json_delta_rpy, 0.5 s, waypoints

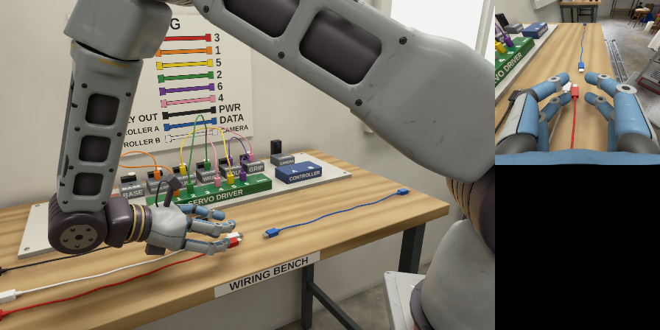R 678 -181 49, -63 -67 -39, -73 68 0, 22, tips 18 -19 146, 18 19 146, -18 19 146, -18 -18 146. Camera 481 345 376, 24 -91 -34, -97 -24 -4

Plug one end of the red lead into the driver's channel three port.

{"arm": {"position": {"x": 0.3, "y": -2.7, "z": -20.5}, "rotation": {"roll": 0.1, "pitch": -0.1, "yaw": 0.0}, "grip": 0.18, "thumb": {"thumb_x": 0.0, "thumb_y": -0.3, "thumb_z": 0.3}, "index": {"index_x": 0.0, "index_y": 0.6, "index_z": 0.2}, "middle": {"middle_x": 0.0, "middle_y": 0.9, "middle_z": 0.2}, "ring": {"ring_x": 0.0, "ring_y": -0.9, "ring_z": 0.3}}}
